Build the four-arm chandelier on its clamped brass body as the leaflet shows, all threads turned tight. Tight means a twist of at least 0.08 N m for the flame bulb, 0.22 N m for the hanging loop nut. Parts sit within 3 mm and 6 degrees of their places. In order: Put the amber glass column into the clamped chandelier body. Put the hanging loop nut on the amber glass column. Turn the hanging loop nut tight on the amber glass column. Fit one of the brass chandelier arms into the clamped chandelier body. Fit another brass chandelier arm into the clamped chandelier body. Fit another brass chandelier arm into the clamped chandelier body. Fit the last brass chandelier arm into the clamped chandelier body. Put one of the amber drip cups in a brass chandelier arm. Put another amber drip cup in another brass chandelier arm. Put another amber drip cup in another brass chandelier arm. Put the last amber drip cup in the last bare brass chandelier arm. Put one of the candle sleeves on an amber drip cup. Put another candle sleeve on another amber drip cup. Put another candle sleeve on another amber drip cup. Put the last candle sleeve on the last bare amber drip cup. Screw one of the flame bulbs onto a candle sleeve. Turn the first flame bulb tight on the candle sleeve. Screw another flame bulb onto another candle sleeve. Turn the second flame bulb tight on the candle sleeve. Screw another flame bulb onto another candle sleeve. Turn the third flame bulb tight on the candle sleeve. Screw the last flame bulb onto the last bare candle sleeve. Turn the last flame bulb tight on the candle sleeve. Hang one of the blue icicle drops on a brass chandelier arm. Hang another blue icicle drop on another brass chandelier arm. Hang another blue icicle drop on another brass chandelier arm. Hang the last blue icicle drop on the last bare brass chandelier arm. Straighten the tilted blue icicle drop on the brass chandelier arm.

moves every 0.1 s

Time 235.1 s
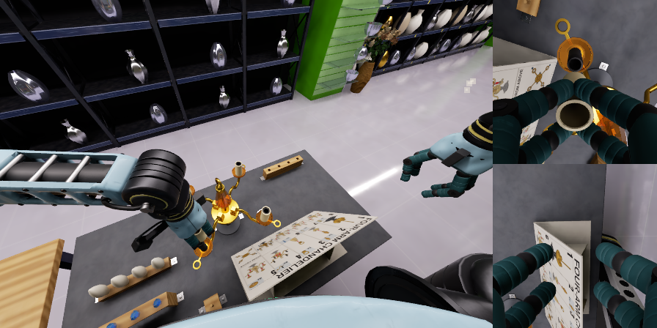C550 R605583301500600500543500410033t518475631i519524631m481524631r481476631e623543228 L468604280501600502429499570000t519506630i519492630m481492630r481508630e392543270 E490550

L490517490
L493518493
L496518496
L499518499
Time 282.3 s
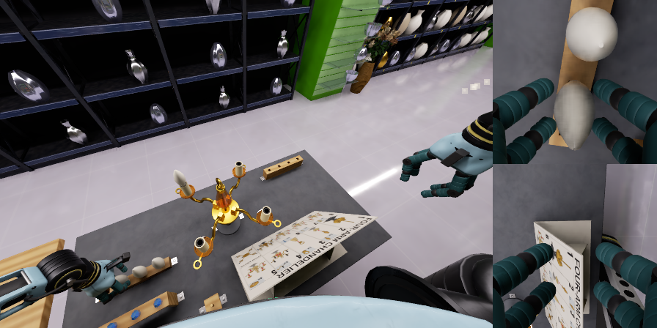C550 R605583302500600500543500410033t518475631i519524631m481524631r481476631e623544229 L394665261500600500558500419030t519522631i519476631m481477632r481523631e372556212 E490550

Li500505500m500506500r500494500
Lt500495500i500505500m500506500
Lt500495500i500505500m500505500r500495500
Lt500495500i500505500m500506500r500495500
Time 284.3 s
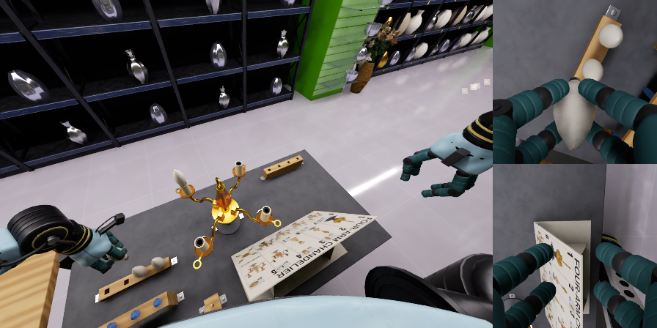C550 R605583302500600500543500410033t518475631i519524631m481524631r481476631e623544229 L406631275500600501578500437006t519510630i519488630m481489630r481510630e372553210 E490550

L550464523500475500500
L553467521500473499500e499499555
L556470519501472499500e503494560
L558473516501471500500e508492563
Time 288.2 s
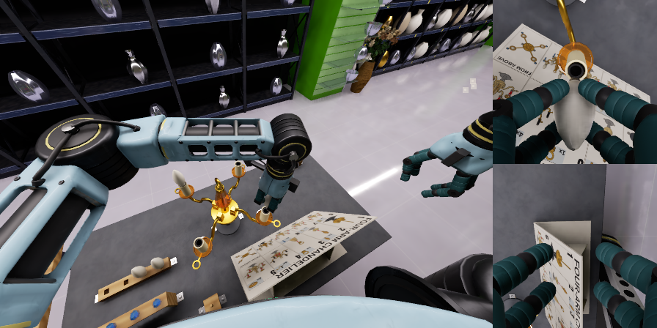C550 R604583301500600500543500410033t518475631i519524631m481524631r481476631e622544229 L515604301498600500557501582006t519510630i519488630m481489630r481510630e441546290 E490550

L496516501
L499513499
L499511499
L499509499
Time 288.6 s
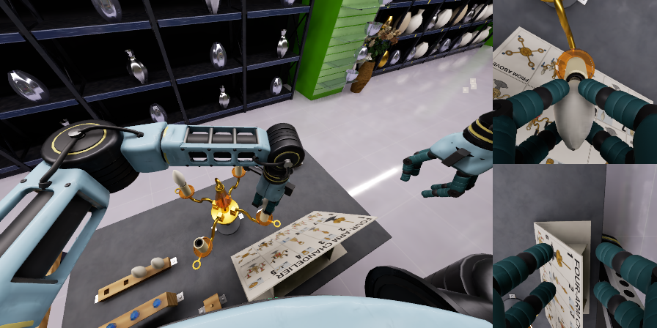C550 R604583301500600500543500410033t518475631i519524631m481524631r481476631e623543229 L515610302498600500557502582006t519510630i519488630m481489630r481510630e440548290 E490550

hold
hold
L498501499
hold
hold
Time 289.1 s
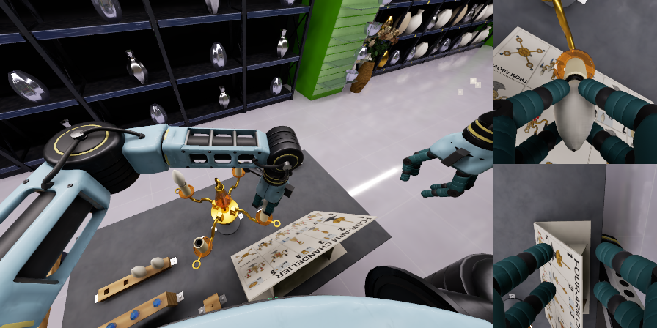C550 R604583302500600500543500410033t518475631i519524631m481524631r481476631e622544229 L515611302498600500557501582006t519510630i519488630m481489630r481510630e440549290 E490550

L498501499499512500500
L498501499499527500500
L498501499499545500500
L498501499499557500500
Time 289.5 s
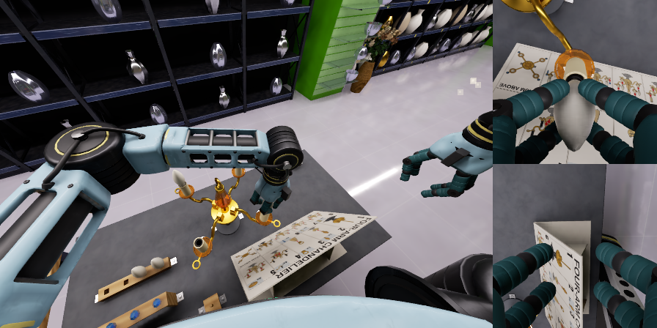C550 R604583302500600500543500410033t518475631i519524631m481524631r481476631e622544229 L515611302498600500583502556006t519510629i519488630m481489630r481510630e440549290 E490550

L498501499499565501500
L498501499498568501500
L499501499498569501500
L499501499498569500500
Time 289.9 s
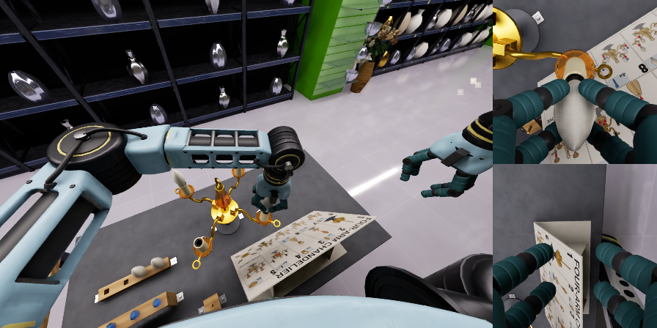C550 R604583302500600500543500410033t518475631i519524631m481524631r481476631e622544229 L515611302496600500597504477006t519510630i519488630m481489630r481511630e441549290 E490550

L498501499499568500500
L498500498499568500500
L498500498499569500500
L499500498498569501500
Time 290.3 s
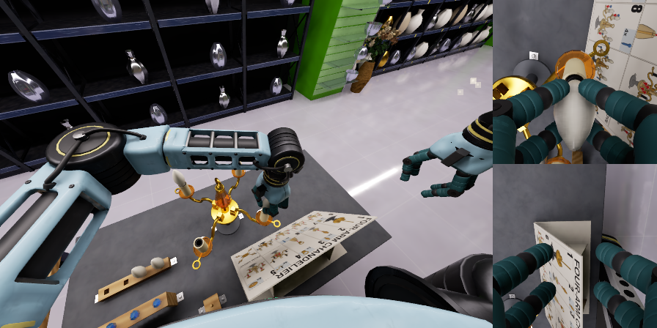C550 R604583301500600500543500410033t518475631i519524631m481524631r481476631e622544229 L515611302497600501547503412006t519510630i519488630m481489630r481510630e440549290 E490550

L499500499498569501500
L499500499498568501500
L498500499499568500500
L498500498499568500500
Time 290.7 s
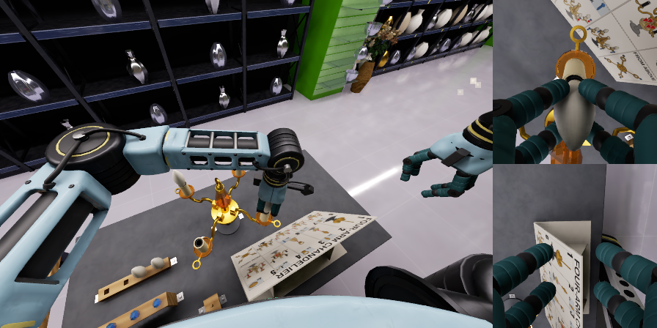C550 R604583301500600500543500410033t518475631i519524631m481524631r481476631e622544229 L515611302497600502465501406006t519510630i519488630m481489630r481510630e440550290 E490550

L498500498499568500500
L498500499498566501500
L499500499499556501500
L499500499499543501500
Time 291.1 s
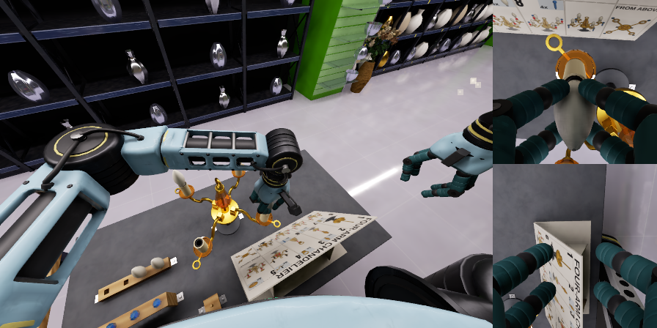C550 R604583301500600500543500410033t518475631i519524631m481524631r481476631e622544229 L515611302498600502410499457006t519510629i519488630m481489630r481510630e440550290 E490550

L499500499500525500500
L499500499500511500500
L499500499500503500500
hold
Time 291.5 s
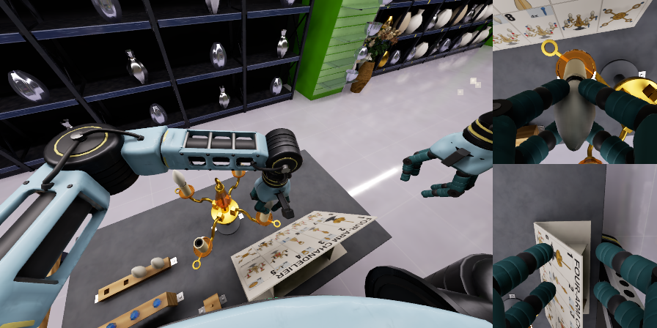C550 R604583301500600500543500410033t518475631i519524631m481524631r481476631e623544229 L515611302498600502404499472006t519510629i519488630m481489630r481510630e440550290 E490550

hold
Lm500517492r500484492
Lt499495498i500510495m500511495r500490495
Lt499505500i500499499m500499499r500502499
Lt499511501i500491501m500490501r500510501
Lt499511501i500490501m500489501r500511501
Lt500510501i500489501m500488501r500512501
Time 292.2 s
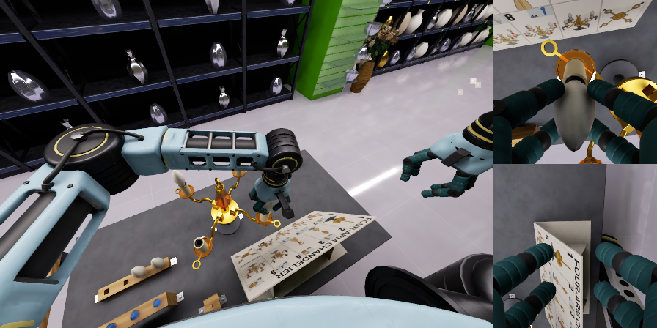C550 R604583301500600500543500410033t518475631i519524631m481524631r481476631e623544229 L515611302498600502404499472021t518519630i519482630m481483631r481517630e440550290 E490550

Lt500504501i500494501m500494501r500506501
Lt500501500i500498500m500498500r500502500
L499499498500498500500t500499500i500501500m500501500r500499500
L499499498500487500500
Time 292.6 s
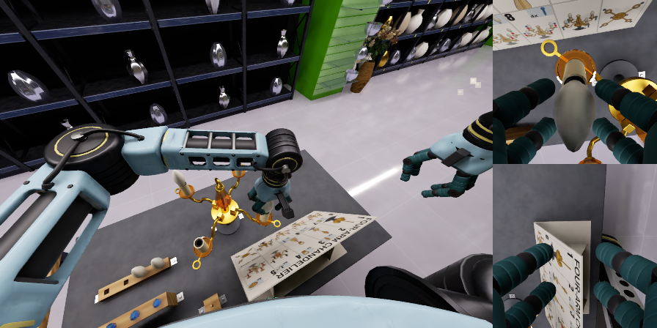C550 R604583301500600500543500410033t518475631i519524631m481524631r481476631e623544229 L515611302498600502404499471030t518523631i519477631m481477631r481523631e440550290 E490550

L499499499501474500500
L499499499501457500500
L499500499501445499500
L499500498502438499500
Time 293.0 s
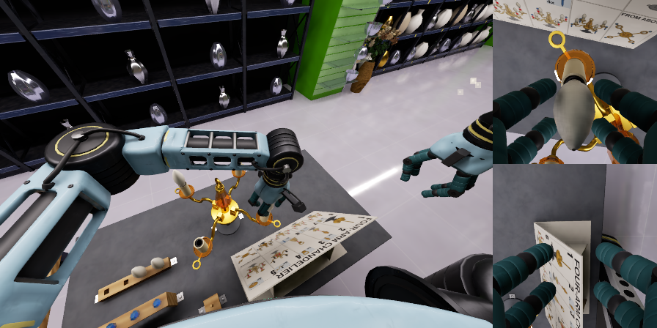C550 R604583301500600500543500410033t518475631i519524631m481524631r481476631e623543229 L515611302498600502427499432028t518522631i519478631m481478631r481522631e440550290 E490550

L500500498502436499500
L500499499502436500500
L500499499501435499500
L499499499502435499500
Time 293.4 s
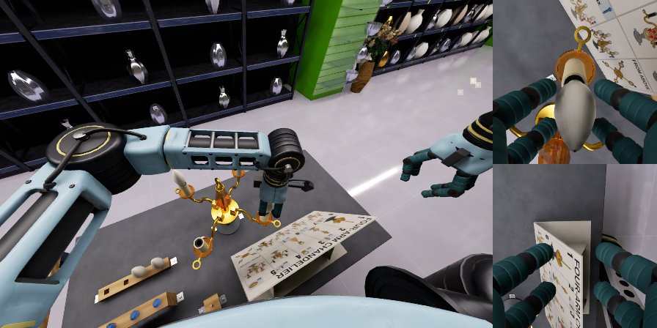C550 R604583301500600500543500410033t518475631i519524631m481524631r481476631e623543229 L515611302497600501498501400028t518522631i519478631m481478631r481522631e441549290 E490550

L499500499502435499500
L499500499502436500500
L499500499501436500500
L499499499501435499500
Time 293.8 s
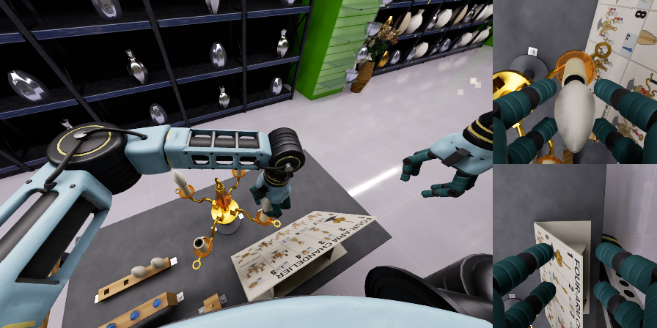C550 R604583301500600500543500410033t518475631i519524631m481524631r481476631e623543229 L515611302496600501571503429028t518522631i519478631m481478631r481522631e441549290 E490550

L499499499502435499500
L499499499502435500500
L499500499502435500500
L499500499501435500500
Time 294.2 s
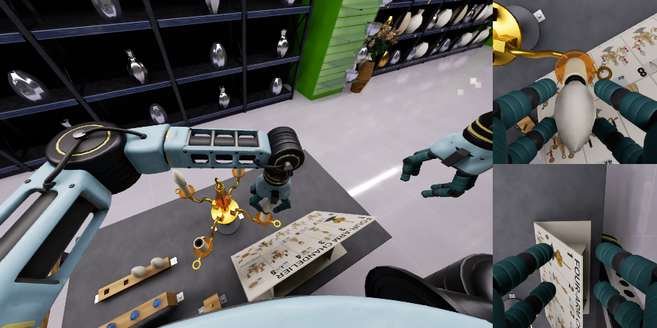C550 R604583301500600500543500410033t518475631i519524631m481524631r481476631e623543229 L515611302497600500600503503028t518522631i519478631m481478631r481522631e441549290 E490550

L499500499502435499500
L499499499502435499500
L498499499502436500500
L498499498501436500500
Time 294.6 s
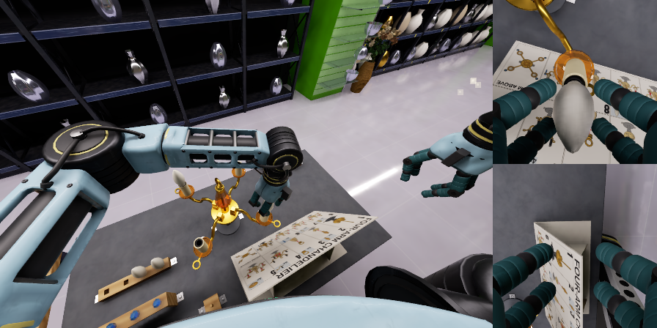C550 R604583301500600500543500410033t518475631i519524631m481524631r481476631e623543229 L515611302498600500567502574028t518522631i519478631m481478631r481522631e440549290 E490550

L498500498501435500500
L499500499501435499500
L499500499502435499500e498501500
L499499499502435500500
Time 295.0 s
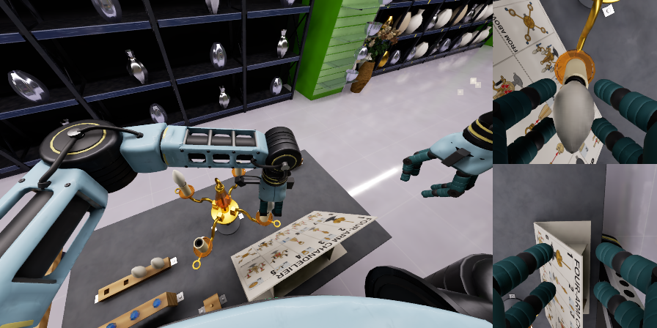C550 R604583301500600500543500410033t518475631i519524631m481524631r481476631e623544229 L515611302499600500493500600028t518522631i519478631m481478631r481522631e440548290 E490550

L499499498501437500500
L499499498501446500500
L499500498501458499500
L499500499501475499500
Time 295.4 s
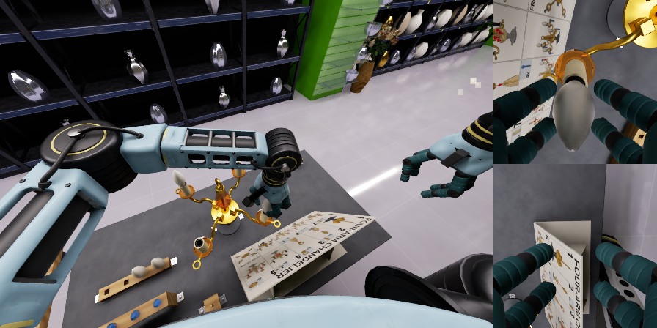C550 R604583301500600500543500410033t518475631i519524631m481524631r481476631e623543228 L515612302499600501431499572028t518522631i519478631m481478631r481522631e440548290 E490550

hold
L499499499500497500500
hold
hold
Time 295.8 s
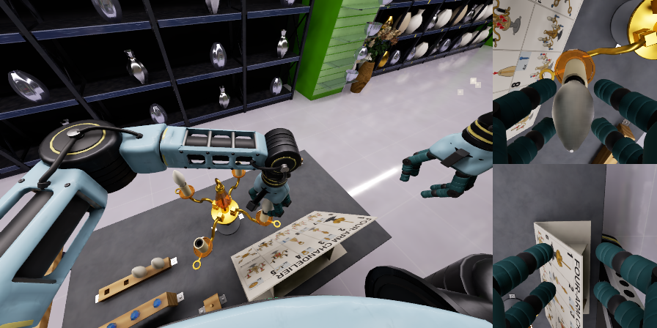C550 R604583301500600500543500410033t518475631i519524631m481524631r481476631e623543228 L515612302499600501424499565028t518522631i519478631m481478631r481522631e440548290 E490550

Lt500496500i500504500m500505500r500495500
hold
Lt500496500i500504500m500505500
Lt500496500i500504500m500505500r500495500
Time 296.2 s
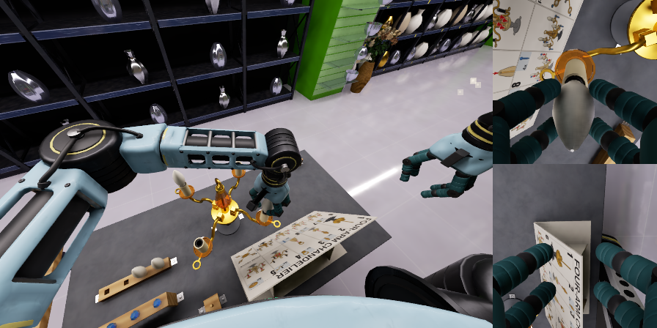C550 R604583301500600500543500410033t518475631i519524631m481524631r481476631e623543228 L515612302499600501424499565020t518518631i519482631m481483631r481518631e440548290 E490550

Lt500496500i500504500m500505500r500495500
Lt500496500i500504500m500505500
Lt500496500i500504500m500501500r500495500
Lt500501500i500499500m500499500r500495500
Li500499500r500495500
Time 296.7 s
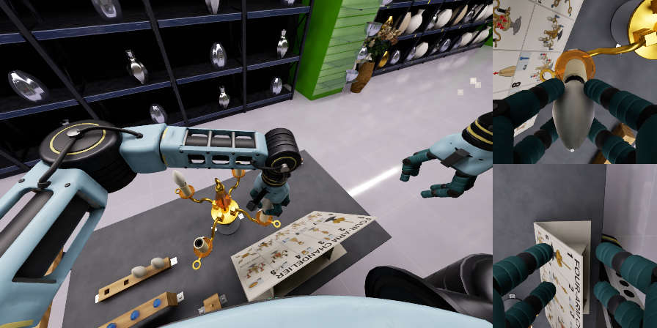C550 R604583301500600500543500410033t518475631i519524631m481524631r481476631e623543228 L514612302499600501424499565015t518515631i519483631m481484632r481513632e440548290 E490550

Lr500494500
Lr500493499
Lr500493499
Lt500497499i500505498m500506498r500493497
Lt500493497i500513495m500514494r500487493
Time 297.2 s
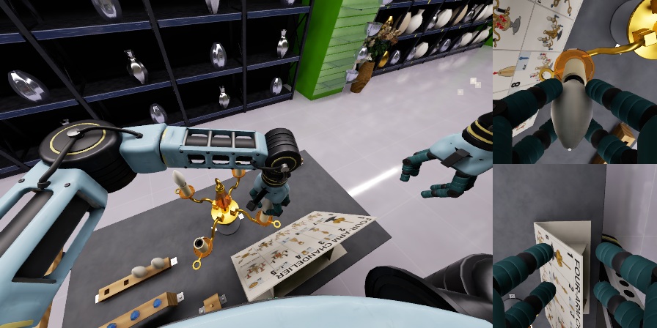C550 R604583301500600500543500410033t518475631i519524631m481524631r481476631e623543228 L514612302499600501424499565017t518516631i519483631m481484632r481510632e440548290 E490550

Lt500488495i500520491m500520491r500480489
Lt500492497i500517493m500516493r500482491
L499499498500502500500i500515494m500514494
L499499498500513500500t500496499i500512496m500511496r500485493
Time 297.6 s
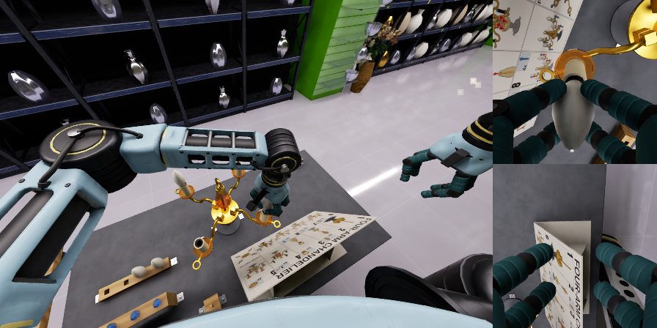C550 R604583301500600500543500410033t518475631i519524631m481524631r481476631e623543228 L514612302499600501425499566010t519512629i519486630m481488630r481509631e440548290 E490550

L499499499499526500500
L499499499499543500500
L499500499499555500500t500495498i500513494m500512495r500484492
L499500499499562500500t500494497i500515493m500514494r500482491
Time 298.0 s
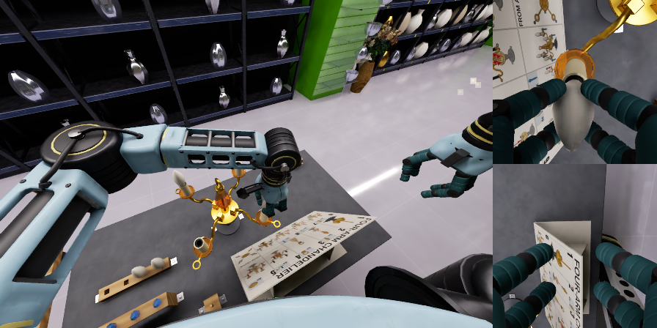C550 R604583301500600500543500410033t518475631i519524631m481524631r481476631e623543228 L515612302499600500470500596010t519512629i519486630m481488630r481509631e439549290 E490550

L499500499499564501500t500492497i500517492m500516493r500480490
L499500499499565501500i500518492r500479489
L499500499499565501500t499492497m500517492
L499500499498566500500i500518492
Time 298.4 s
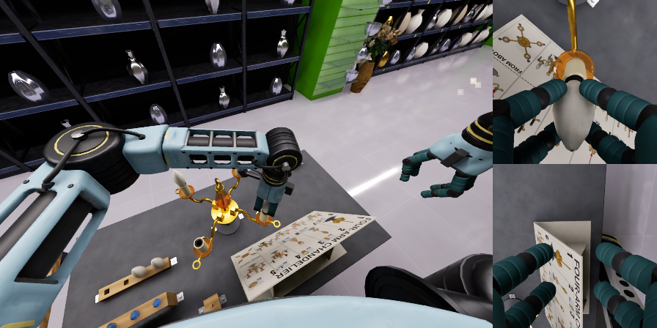C550 R604583301500600500543500410033t518475631i519524631m481524631r481476631e622543229 L515612302498600500548501587009t519511629i519486630m481488630r481509631e440549290 E490550

L499500499498565500500
L499500499499565500500
L499500499499565500500
L499500498499566500500
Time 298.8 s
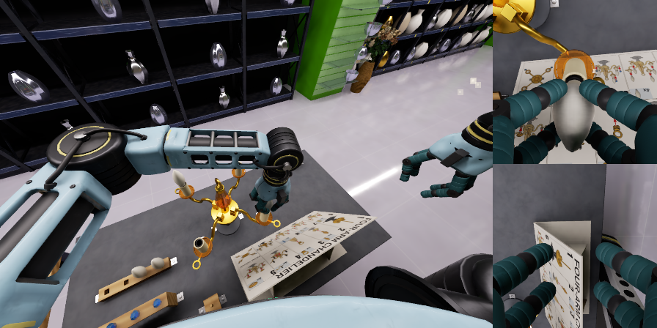C550 R604583301500600500543500410033t518475631i519524631m481524631r481476631e622543229 L515612302497600499597503525008t519511629i519486630m481489630r481509631e441550290 E490550

L498500498499565500500
L498500498499565500500
L498500499499565500500
L499500499499565501500
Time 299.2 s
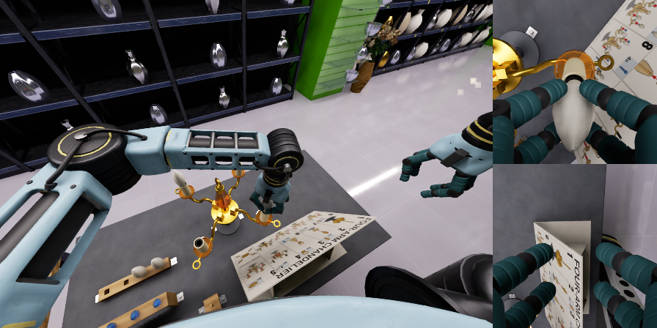C550 R604583301500600500543500410033t518475631i519524631m481524631r481476631e622543229 L515612302497600500585503447008t519511629i519486630m481489630r481509631e441550290 E490550

L499500499499565500500
L499500499499565500500
L499500499499565500500
L499499498499566501500
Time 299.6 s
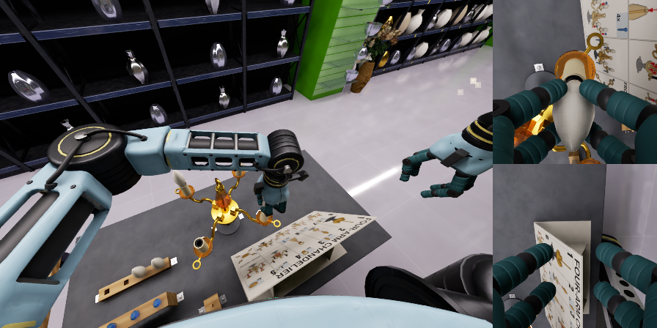C550 R604583301500600500543500410033t518475631i519524631m481524631r481476631e623544229 L515612302497600502520502402008t519511629i519486630m481489630r481509631e441550290 E490550

L499499498499566501500
L499500498498565500500
L499500498498565500500
L499499498498565500500
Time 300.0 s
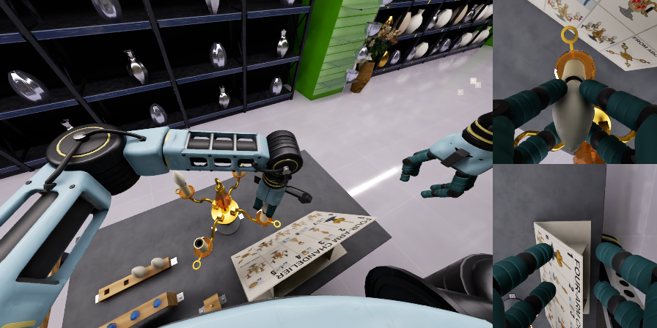C550 R604583301500600500543500410033t518475631i519524631m481524631r481476631e623543228 L515612301498600502442500418008t519511629i519486630m481489630r481509631e440550290 E490550

L499499499499563500500
L499499499499554500500
L499499499499542500500
L499499498500525500500
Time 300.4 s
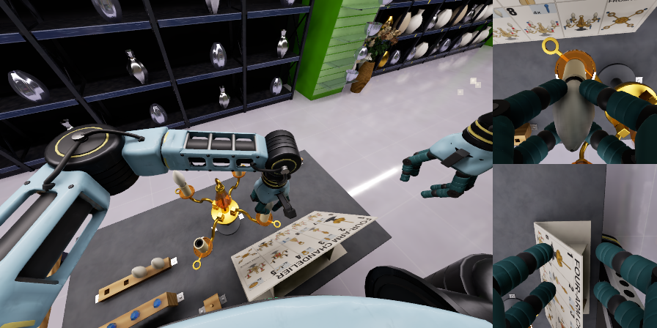C550 R604583301500600500543500410033t518475631i519524631m481524631r481476631e623543228 L514612302499600501405499468008t519511629i519486630m481489630r481509631e440550290 E490550

L499499498500512500500
Lt499495498i501515494m501514494r501482491
Lt499497499i501512495m501511496r501485493
Li501512495m501511496r501485493
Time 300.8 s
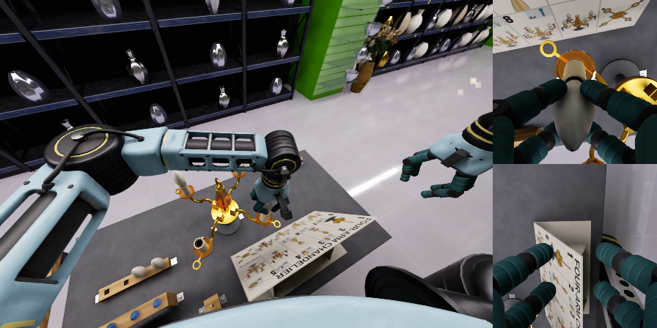C550 R604583301500600500543500410033t518475631i519524631m481524631r481476631e623543228 L514612302499600502403499474009t519512629i519486630m481488630r481509631e439550290 E490550

Li501513495m501511495r501485493
Li501512495m501511495
Lt500498500i500506498m500506498r500492497
Lt500499500i500500499m500500501r500499500
Lt500502500i500498500m500498500r500502500
Lt500504500i500496500m500496500r500504500
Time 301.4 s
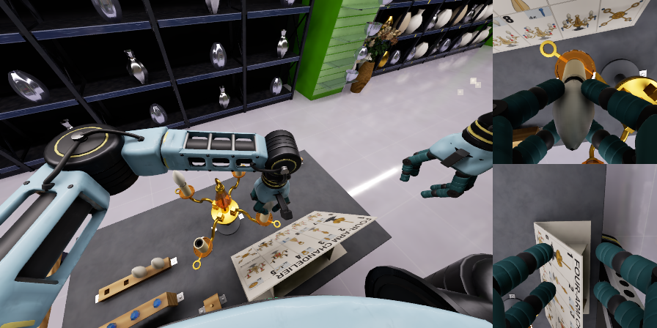C550 R604583301500600500543500410033t518475631i519524631m481524631r481476631e623543228 L514612302499600502403499474013t519513630i519484630m481487631r481511632e439550290 E490550

Lt500509500i500493500m500492499r500513499
Lt500511501i500491500m500490500r500514499
Lr500512499
L499500499t500502501i500499501m500497501r500504500
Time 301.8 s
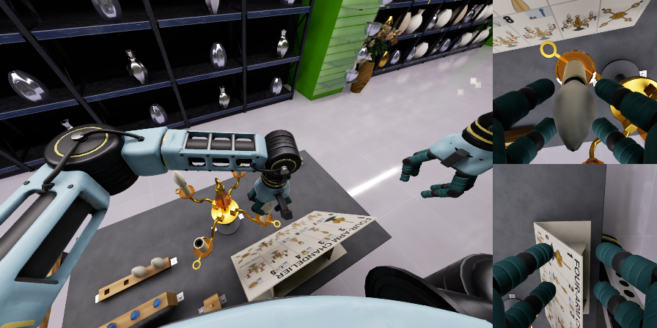C550 R604583301500600500543500410033t518475631i519524631m481524631r481476631e623543228 L514612302499600502403499474032t519524631i519476631m481478631r481524631e439550290 E490550

L499500499500493500500r500499500
L499500499501481500500
L499499499501465500500i500501500
L500499499501450500500
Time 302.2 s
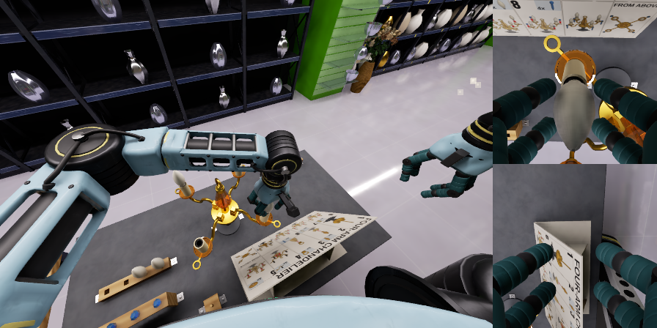C550 R604583301500600500543500410033t518475631i519524631m481524631r481476631e623543228 L514612302498600502415499448029t519522631i519478631m481478631r481522631e440550290 E490550

L500499499501441500500
L500500498502436499500
L499500498502435499500
L499500498502435499500
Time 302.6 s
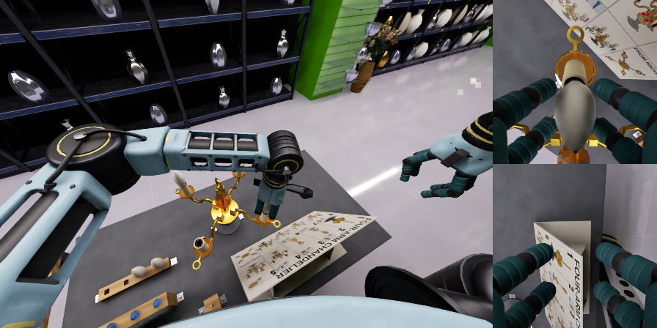C550 R604583301500600500543500410033t518475631i519524631m481524631r481476631e623543228 L515612302497600502477501403028t519522631i519478631m481478631r481522631e440550290 E490550

L499499499501435500500
L499499499501435500500
L499499499502435500500
L499500499502435499500
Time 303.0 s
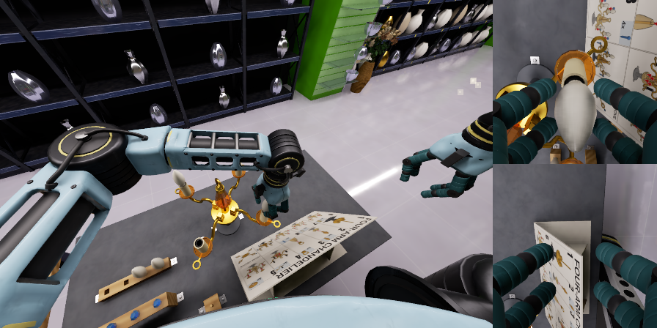C550 R604583301500600500543500410033t518475631i519524631m481524631r481476631e623543228 L515612302496600501554503416028t519522631i519478631m481478631r481522631e441550290 E490550

L499500499502435499500
L499500499502435499500
L499499499502435500500
L499499499502435500500
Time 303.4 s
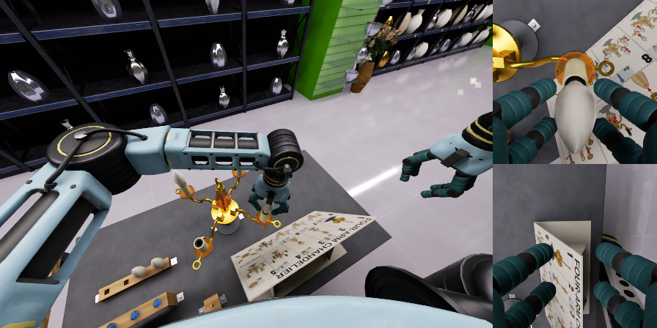C550 R604583301500600500543500410033t518475631i519524631m481524631r481476631e623543228 L515612302497600500598503482028t519522631i519478631m481478631r481522631e441550290 E490550

L499499499501435500500
L499500499501435499500
L499500499501434499500
L499500499502434500500e500503500
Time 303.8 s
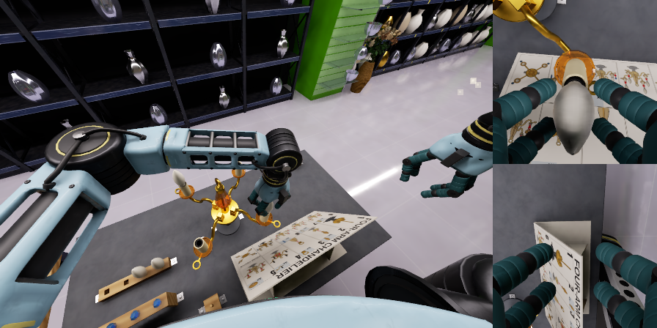C550 R604583301500600500543500410033t518475631i519524631m481524631r481476631e623543228 L515612302498600499581502559028t519522631i519478631m481478631r481522631e440549290 E490550

L499499499502435500500
L499499499502435500500
L499499499501435499500
L498499498501435499500
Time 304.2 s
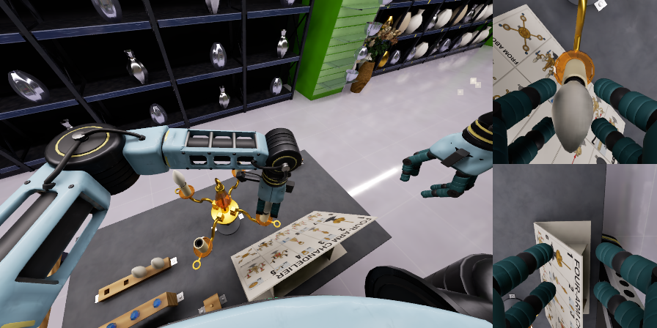C550 R604583301500600500543500410033t518475631i519524631m481524631r481476631e623543228 L515612302498600500523501597028t519522631i519478631m481478631r481522631e440550290 E490550

L498500498501435499500
L498500498501435500500
L499500499501441500500
L499499499501451500500
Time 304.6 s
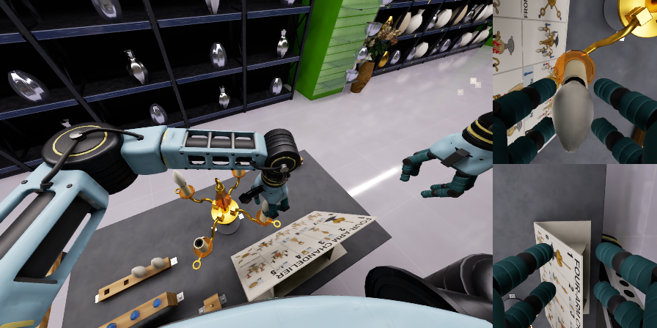C550 R604583301500600500543500410033t518475631i519524631m481524631r481476631e623543229 L514612302499600500440499580028t519522631i519478631m481478631r481522631e439549290 E490550

L499499499501466500500
L499499498
L499500498500494500500
hold
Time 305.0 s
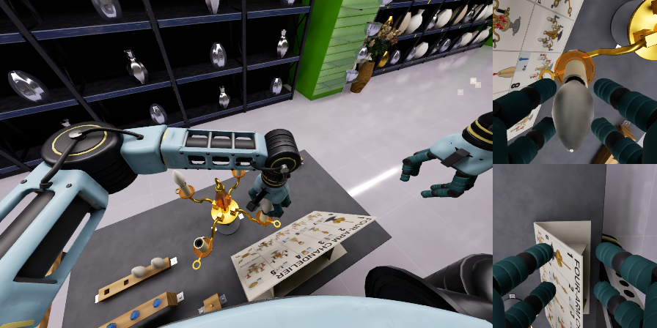C550 R604583301500600500543500410033t518475631i519524631m481524631r481476631e623543229 L514612302499600501424499565028t519522631i519478631m481478631r481522631e439549290 E490550

hold
L499499499
Lt500495500i500505500m500506500r500495500
hold
Lt500495500i500505500m500506500
Lt500495500i500505500m500506500r500495500
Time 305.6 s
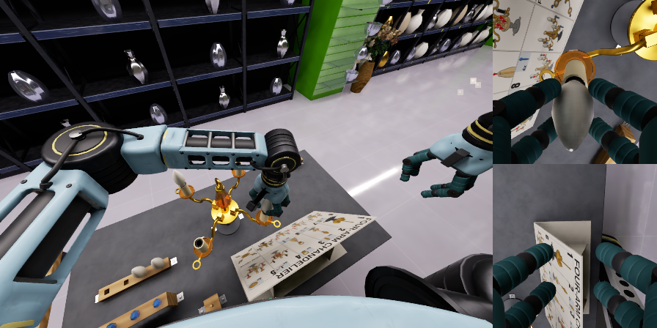C550 R604583301500600500543500410033t518475631i519524631m481524631r481476631e623543228 L514612302499600501424499565019t519517631i519482631m481483631r481518631e439549290 E490550

Lt500495500i500505500m500506500r500495500
Lt500495500i500503500m500506500
Lt500495500i500500499m500501499r500495500
Lt500497499i500506498m500507497r500495498
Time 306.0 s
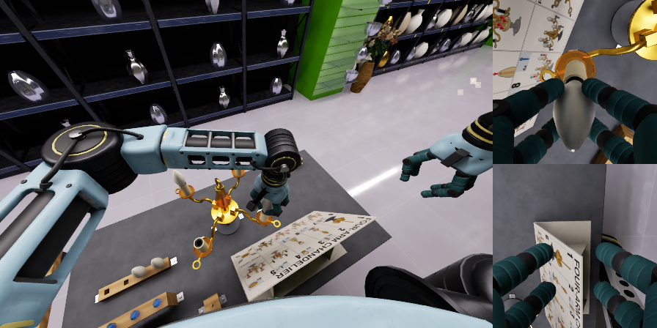C550 R604583301500600500543500410033t518475631i519524631m481524631r481476631e622544229 L514612302499600501424499565012t519512632i519484631m481485632r481514631e439549290 E490550

Lt500494497i500514495m500515494r500488495
Lt500490495i500521491m500522490r500483492
L499500498500506500500t499489495i500520491m500522490r500482492
L499500499500518500500t499489495r500482492
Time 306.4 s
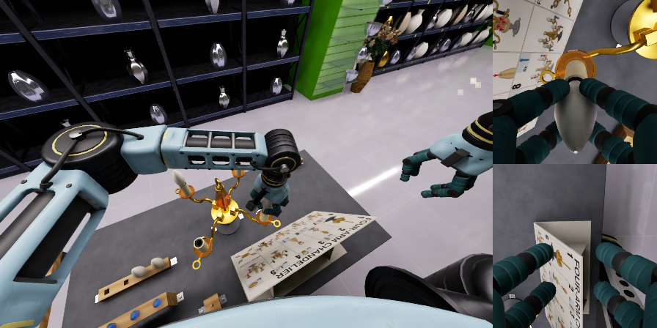C550 R604583301500600500543500410033t518475631i519524631m481524631r481476631e622543229 L514612302499600500427499568006t519511630i519488630m481490631r481512630e439549290 E490550

L499500499499535500500t499493497i500512495m500513494r500488495
L499500499499550500500
L499500499499559500500t499492496i500514494m500515493r500486494
L499500499499564500500t499490496i500516493m500517492r500484493
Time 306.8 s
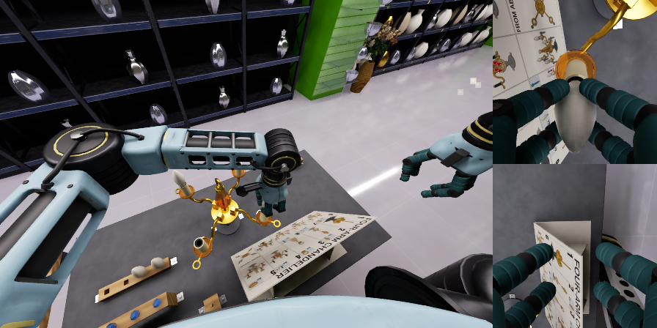C550 R604583301500600500543500410033t518475631i519524631m481524631r481476631e623544229 L514612302499600500479500598006t519511630i519488630m481489631r481512630e439550290 E490550

L499499499499565500500t499489495i500517492m500519491r500483492
L499499499499565500500
L499500499499565500500
L499500499499565501500
